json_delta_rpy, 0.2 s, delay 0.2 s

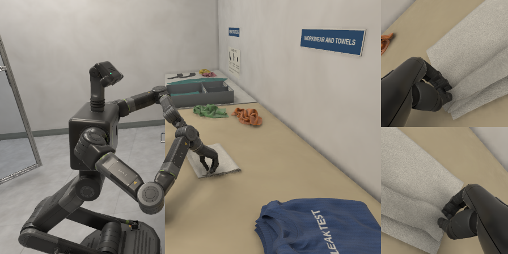R 548 -159 830, -3 0 -100, 99 14 -3, 0, tips 15 44 122, 16 61 126, 4 56 126, -13 50 122, -27 52 110. L 503 86 828, -3 0 -100, -99 -11 3, 0, tips 14 -40 124, 21 -54 126, 5 -54 126, -12 -47 121, -28 -49 109. Base. Camera 389 -1172 1458, 8 92 -37, 99 -11 -6

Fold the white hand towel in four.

{"right": {"position": {"x": 2.8, "y": 0.5, "z": 19.8}, "rotation": {"roll": 0.1, "pitch": -0.6, "yaw": 0.4}}, "left": {"position": {"x": 4.8, "y": 1.1, "z": 20.3}, "rotation": {"roll": 0.1, "pitch": -0.6, "yaw": -0.8}}}
